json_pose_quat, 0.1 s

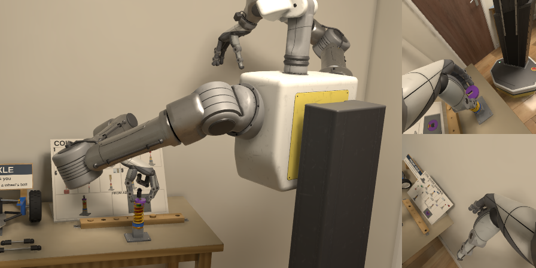R 525 -203 583, 0 0 -100, 100 0 0, 104, tips 9 -10 133, 25 112 135, 7 113 135, -11 113 131. L 522 140 153, -6 3 -100, 49 87 0, 31, tips 14 -25 134, 26 -72 135, 7 -72 134, -11 -46 61. Base. Camera -839 1092 734, 74 -64 -21, -65 -76 6
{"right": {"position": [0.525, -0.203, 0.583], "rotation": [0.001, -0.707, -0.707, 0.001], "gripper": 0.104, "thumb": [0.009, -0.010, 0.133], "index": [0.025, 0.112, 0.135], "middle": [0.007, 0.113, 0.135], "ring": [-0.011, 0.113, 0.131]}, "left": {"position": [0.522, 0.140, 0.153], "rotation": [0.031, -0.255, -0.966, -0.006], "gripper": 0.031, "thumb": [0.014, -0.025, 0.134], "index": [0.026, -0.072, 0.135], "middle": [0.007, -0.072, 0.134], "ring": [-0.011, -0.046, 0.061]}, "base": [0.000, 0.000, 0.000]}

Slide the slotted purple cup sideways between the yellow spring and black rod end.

{"left": {"position": [0.527, 0.136, 0.151], "rotation": [0.035, -0.251, -0.967, -0.008], "gripper": 0.016, "thumb": [0.015, -0.034, 0.132], "index": [0.025, -0.066, 0.134], "middle": [0.007, -0.070, 0.134]}}
